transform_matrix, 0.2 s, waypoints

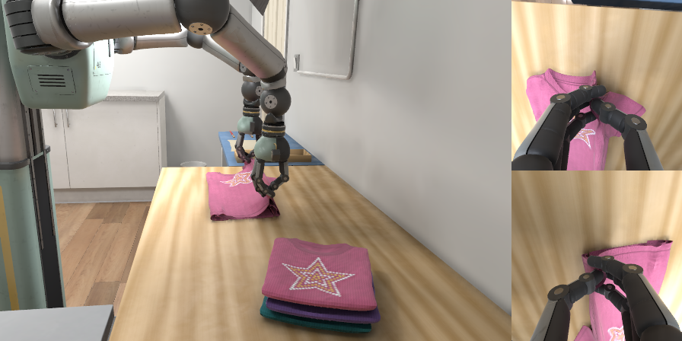R 571 -163 71, -3 1 -100, -100 0 3, 0, tips 0 1 140, 23 -4 141, 0 15 147, -23 -1 142. L 557 212 70, -3 0 -100, 100 1 -3, 0, tips 0 1 140, 23 4 140, 0 -16 148, -23 -4 144. Base. Camera 402 -1136 398, 13 96 -27, 99 -13 3
right matrix: 0.005 -1.000 -0.028 0.571 -1.000 -0.005 0.007 -0.163 -0.007 0.028 -1.000 0.071; gripper: 0.000; thumb: 0.000 0.001 0.140; index: 0.023 -0.004 0.141; middle: 0.000 0.015 0.147; ring: -0.023 -0.001 0.142
left matrix: -0.006 0.999 -0.034 0.557 1.000 0.006 0.003 0.212 0.003 -0.034 -0.999 0.070; gripper: 0.000; thumb: 0.000 0.001 0.140; index: 0.023 0.004 0.140; middle: 0.000 -0.016 0.148; ring: -0.023 -0.004 0.144
base: 0.000 0.000 0.000

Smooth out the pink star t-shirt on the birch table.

right matrix: 0.005 -0.999 -0.050 0.561 -1.000 -0.005 0.007 -0.163 -0.008 0.050 -0.999 0.090; thumb: 0.000 0.017 0.130; middle: 0.000 -0.006 0.139; ring: -0.023 -0.005 0.140
left matrix: -0.005 0.999 -0.054 0.549 1.000 0.006 0.002 0.212 0.003 -0.054 -0.999 0.089; thumb: 0.000 -0.016 0.129; middle: 0.000 0.006 0.140; ring: -0.023 0.004 0.140
